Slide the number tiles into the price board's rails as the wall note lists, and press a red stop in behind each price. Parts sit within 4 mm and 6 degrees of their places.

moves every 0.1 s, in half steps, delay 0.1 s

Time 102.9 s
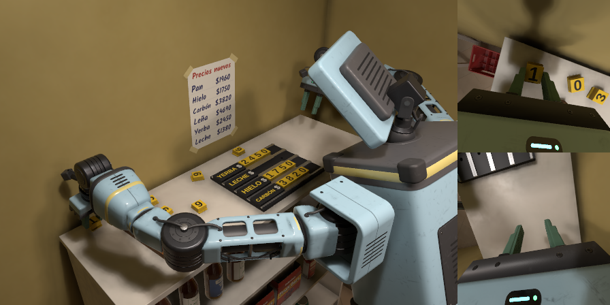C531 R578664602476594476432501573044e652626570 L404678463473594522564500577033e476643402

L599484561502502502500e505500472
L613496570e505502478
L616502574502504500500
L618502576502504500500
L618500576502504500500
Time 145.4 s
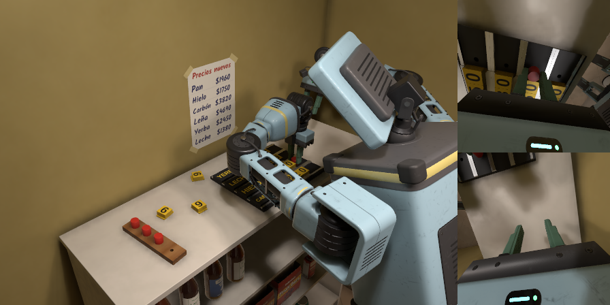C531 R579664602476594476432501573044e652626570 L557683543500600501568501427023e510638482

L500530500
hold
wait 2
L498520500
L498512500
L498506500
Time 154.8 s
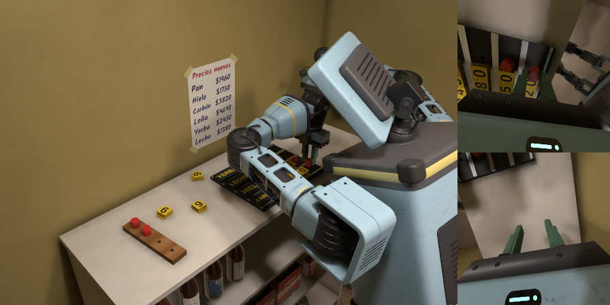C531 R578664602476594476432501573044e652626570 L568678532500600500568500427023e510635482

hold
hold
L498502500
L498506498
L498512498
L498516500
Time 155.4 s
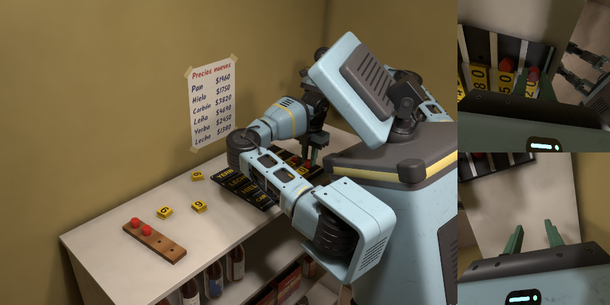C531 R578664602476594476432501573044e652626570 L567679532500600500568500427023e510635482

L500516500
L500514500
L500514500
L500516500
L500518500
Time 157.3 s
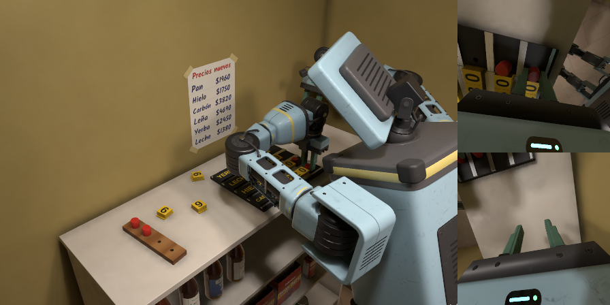C531 R578664602476594476432501573044e652626570 L567683532500600501568501427023e509638482

L500498500500500500512
hold
L500498500
hold
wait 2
L498486500
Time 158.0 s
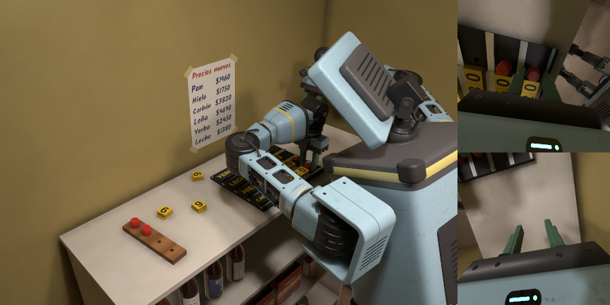C531 R578664602476594476432501573044e652626570 L567683532500600501568501427035e509638482

L494472498500498500500
L479466487500492500500
L455470472500484500500
L424480454502476498500e435490441
L401494439502470496500e416500416
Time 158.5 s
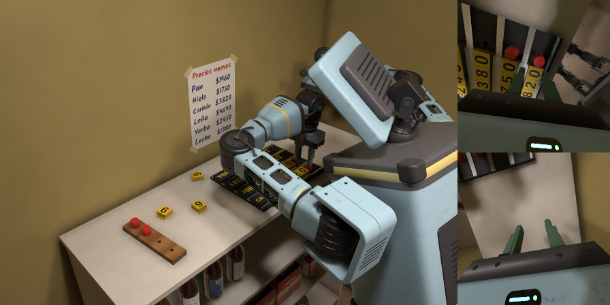C531 R579664602476594476432501573044e652626570 L561676528500600501574501433035e505634478

L385502430502466496500e413506397
L382502426502464498500
L382500426502464498500
L382502426502466498500
L382500428502466500500
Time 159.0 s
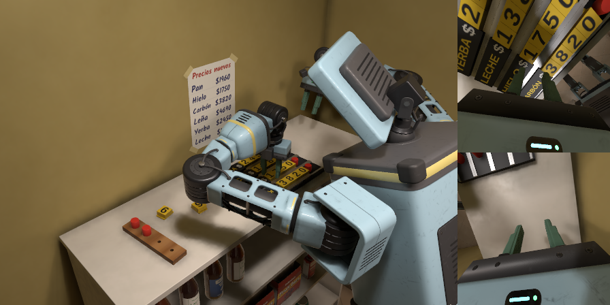C531 R578664602476594476432501573044e652626570 L530676509502600505592500460035e483636450

L382500428502464500500
L382500428502464500500
L382500428502466500500e490504381
L381500430504466500500
L380500428504466500500
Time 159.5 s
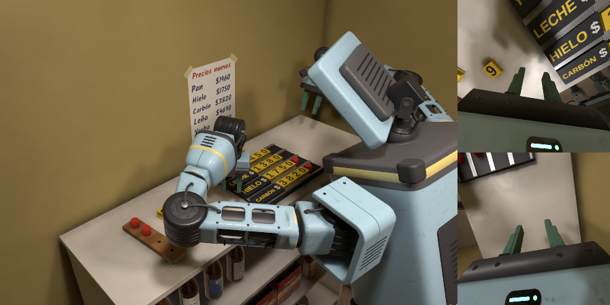C531 R578664602476594476432501573044e652626570 L498675489501600509600500491035e475639416

L382500428502466500500
L382500428502466500500
L380500428504464502500
L380500428504464502500
L383500430504466502500
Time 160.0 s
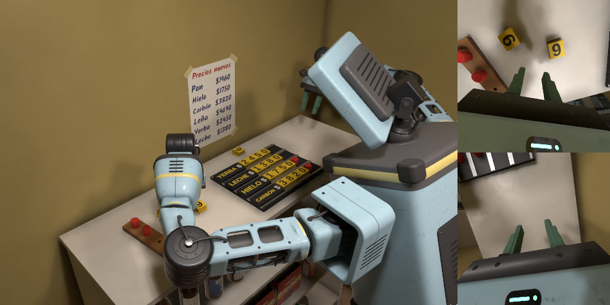C531 R578664602476594476432501573044e652626570 L465675469497599512597500524035e479642391

L389502434504468502500
L413502447502472502500
L440502465500480502500
L469504482500490502500
L488506495500496502500
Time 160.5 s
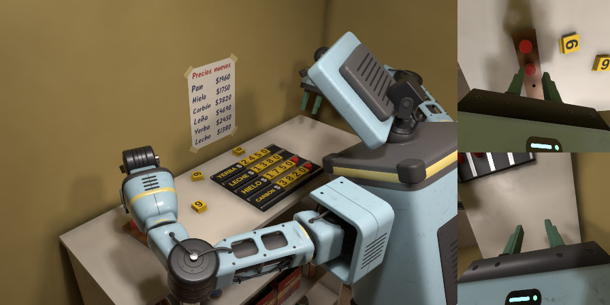C531 R578664602476594476432501573044e652626570 L442676455494599513588499547035e482643383

L498504500
hold
hold
L500506500
L500512498
L500520498
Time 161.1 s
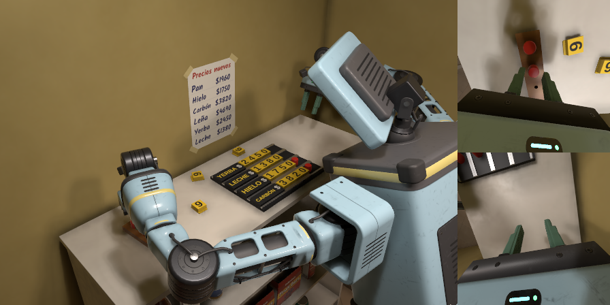C531 R578664602476594476432501573044e652626570 L442677455493599513588500548035e482643382

L500524500
L500518500
L500510500500500500478
hold
hold
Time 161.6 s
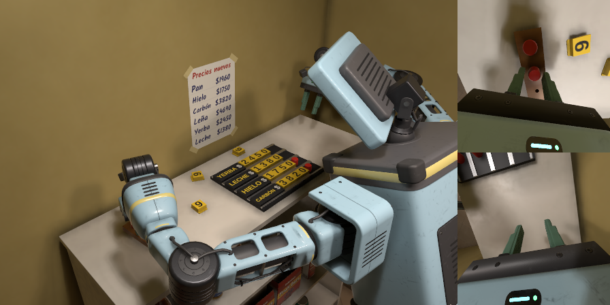C531 R578664602476594476432501573044e652626570 L441682455493599513588500548033e482644381

hold
L500498500
L500486502
L504472506
L517454521e493486514
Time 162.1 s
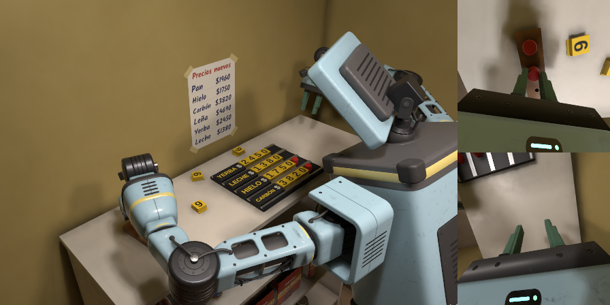C531 R578664602476594476432501573044e652626570 L442680455493599513588500548023e482644382

L534446538
L557460567
L576486588500504500500
L587498601500514500500
L591500603500524500500e482492575
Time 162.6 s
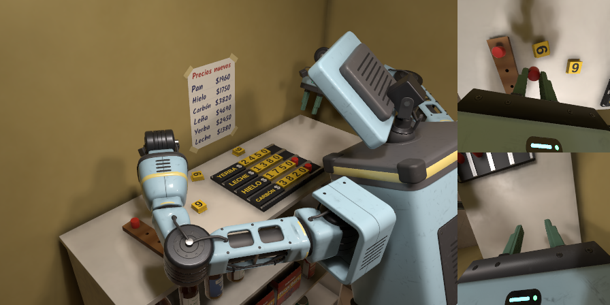C531 R578665602476594476432501573044e652626570 L455671471493599513589501546023e479641391

L593500605500534498500e486488581
L591500603502540498500e490492586
L591498605502542500500e495492596
L591504603500542500500e501494602
L593498605502544500500e509492605
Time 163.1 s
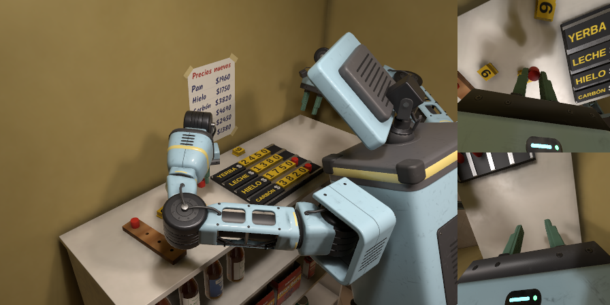C531 R578665602476594476432501573044e652627570 L480671499498599515599501513023e475639414

L593502603500544498500e516496609
L591500603500542500500e526494612
L591500605502542500500e536490614
L591498603502540500500
L591502603500542500500
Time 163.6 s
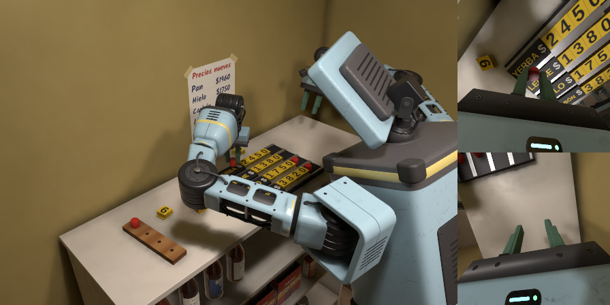C531 R578664602476594476432501573044e652626570 L505671527504599514596500473023e481636444

L591500603502542500500
L591500601502542500500
L587500599502542500500
L581504594502540500500
L564512573502532500500
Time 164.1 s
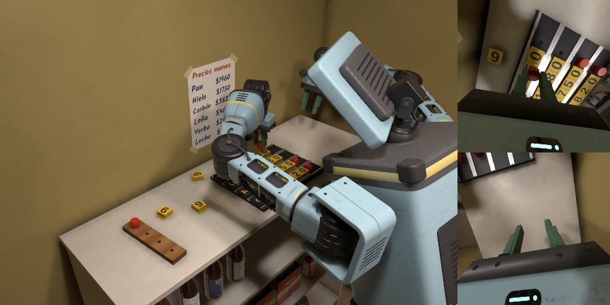C531 R578664602476594476432501573044e652626570 L530671555509599511578500438023e500635474

L545520550502522500500
L521524525502512500500
L505526510
L498520502
L498510500
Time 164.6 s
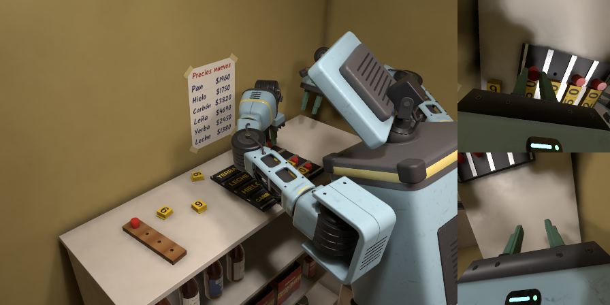C531 R578664602476594476432501573044e652626570 L538677564511599510568500427023e513637485

L500504500
hold
hold
hold
L498502498500500502500
L498506496
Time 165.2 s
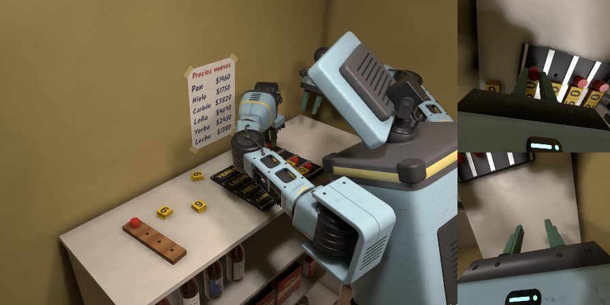C531 R578664602476594476432501573044e652626570 L538678564511599511568500427023e513638485

L498512496500500502500
L500516498
L500516500
L500514500
L500514500
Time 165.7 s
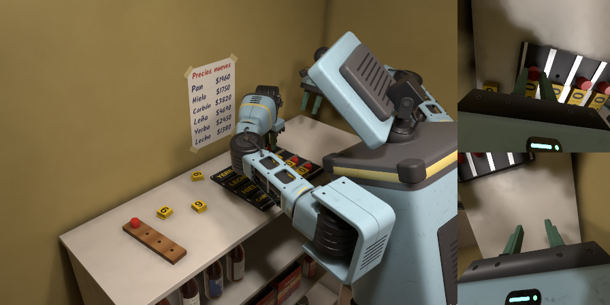C531 R578664602476594476432501573044e652626570 L538681564510599510568501427023e512639484

L500518500
L500518500
L500524500
L500526500
L500528500
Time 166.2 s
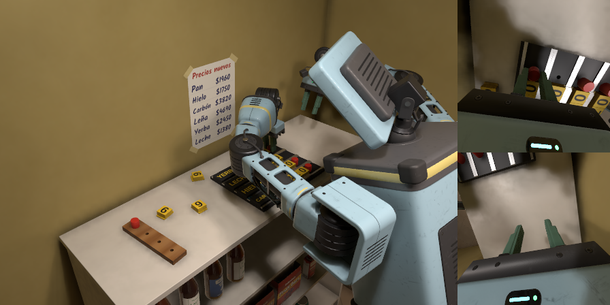C531 R579664602476594476432501573044e652626570 L538683564510599512568502427023e512640484

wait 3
L500518500
L500512500
L500506500
L500500500
L500498500
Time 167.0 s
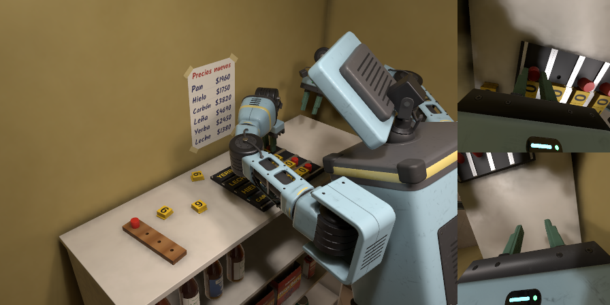C531 R578665602476594476432501573044e652626570 L538683564510599511568501427023e512640484

hold
hold
L500498500500500500512
hold
hold
L500500500
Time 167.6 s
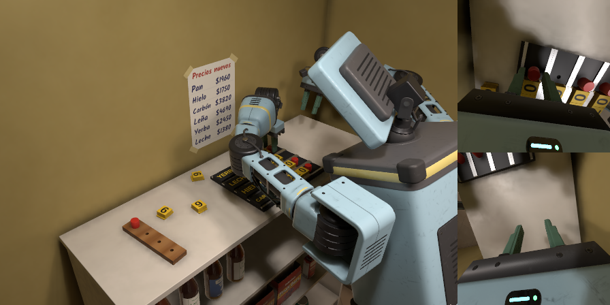C531 R578664602476594476432501573044e652626570 L538682564510599511568501427035e512640484

hold
hold
L500486498
L496474496500498500500
L481468483500494500500
L462472464498488502500
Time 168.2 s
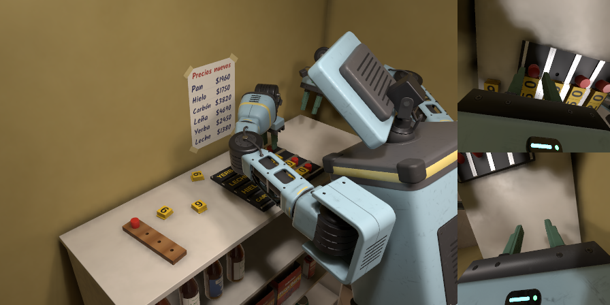C531 R578664602476594476432501573044e652626570 L537678563510599511569501428035e512638484

L435482441496480502500
L414496419496476502500
L403502409496474502500
L401502405496472502500
L401500405496472502500
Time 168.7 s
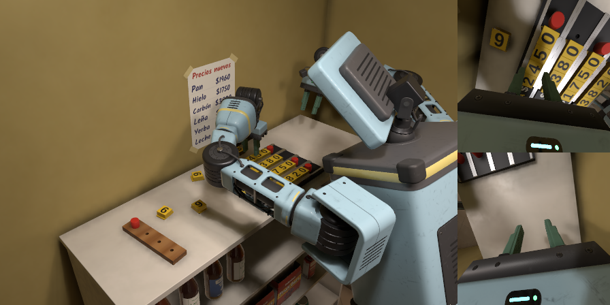C531 R578664602476594476432501573044e652626570 L516675544505599510582501443035e495637468

L401500405496472502500
L401500407496472500500
L399502405496472500500e459498400
L399500405494474502500
L401498405494474502500
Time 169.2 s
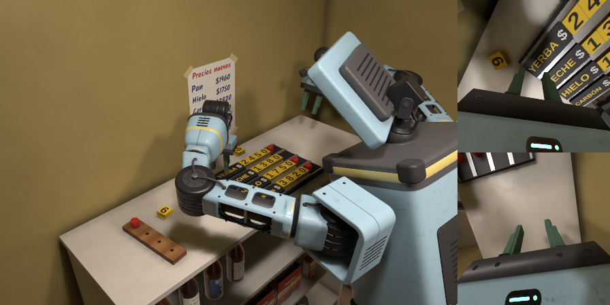C531 R578665602476594476432501573044e652626570 L489676518502600508594501467035e480639441

L403500407496472500500
L401502405496472500500
L401502405496472500500
L401500405496472502500
L401500405494472502500
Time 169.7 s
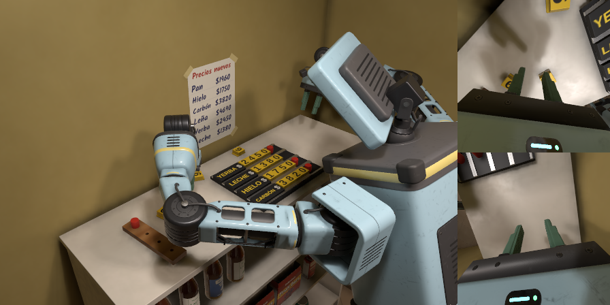C531 R578664602476594476432501573044e652626570 L462676492501600505600500493035e475640417

L401500407494472500500e505496444
L405500409496474500500
L408500413496474500500
L428504430496478500500
L452504453498484502500
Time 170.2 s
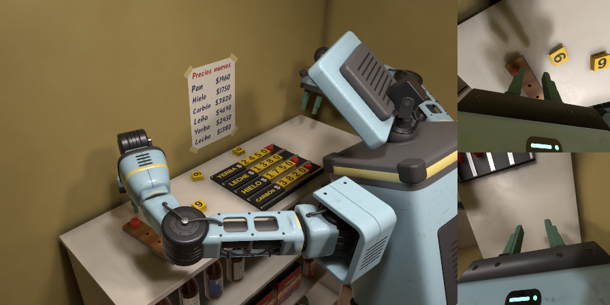C531 R578665602476594476432501573044e652626570 L437676467501600501598499518035e476640403

L475504477498492502500
L492504494
L498504502
hold
L500502500
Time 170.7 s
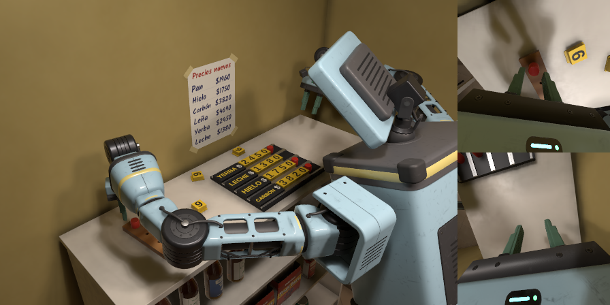C531 R578664602476594476432501573044e652626570 L432677463500600500597500523035e476640402

hold
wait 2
L500506500
L502512500
L502520500
L500522500
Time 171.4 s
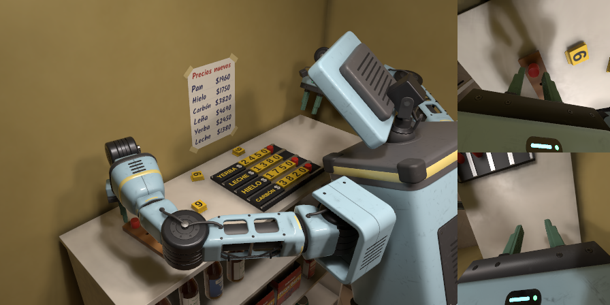C531 R578664602476594476432501573044e652626570 L432679463500600500597500523035e476641401

L500518500
L500510500500500500478
L500504500
hold
hold
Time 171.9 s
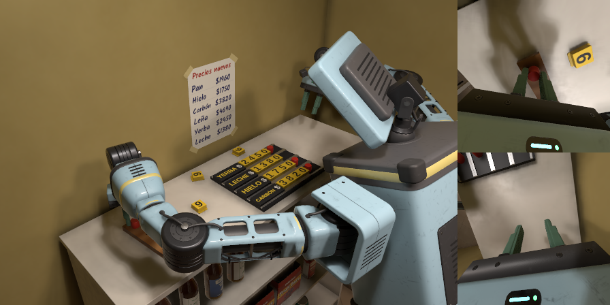C531 R578664602476594476432501573044e652626570 L432682463500600500597500523023e477642401

L500498500
L502486500
L506472504
L521456517500506500500
L540448534500512500500
L569462556500520500500
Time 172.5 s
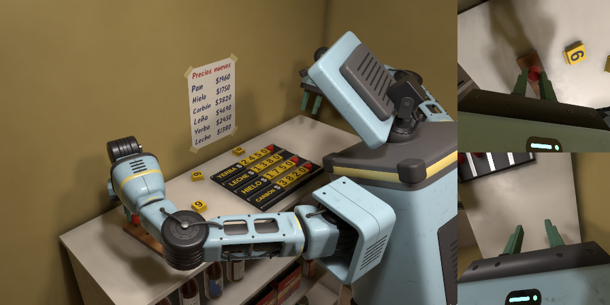C531 R578664602476594476432501573044e652626570 L434676464500600500598500521023e476641402

L592486573500524498500e497490528
L604498581500528498500e496494538
L610498584500528498500e498492546
L610498586500528500500
L610502586500528500500
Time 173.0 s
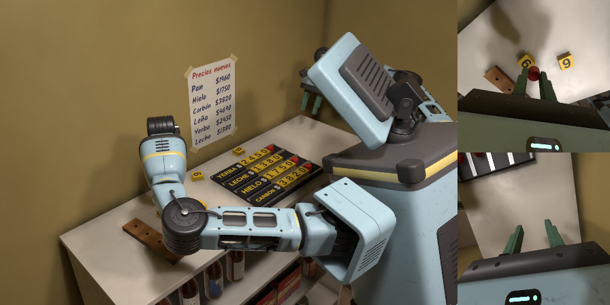C531 R578664602476594476432501573044e652626570 L458671483500600500600500499023e476638411

L610504586500528498500
L610500588500528498500
L612498586500528498500
L610498586502528500500e523486595
L610500586502528500500
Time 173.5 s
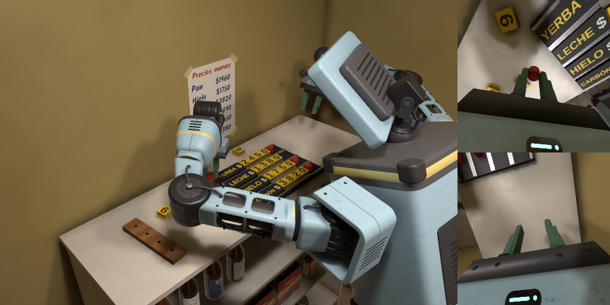C531 R578664602476594476432501573044e652626570 L488671506500600499596500473023e478637433

L608500586500528500500
L610500586500528498500
L610500586502526498500
L610500586502526500500
L610500586500528500500
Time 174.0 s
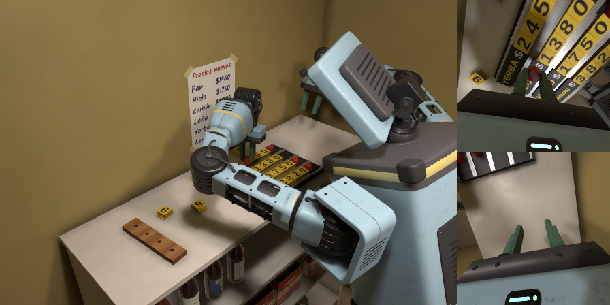C531 R578664602476594476432501573044e652626570 L518671530500600500586499449023e489635460

L606502584500528500500
L598504577502526500500
L579510560502522500500
L554520543502516500500
L527526523502508500500
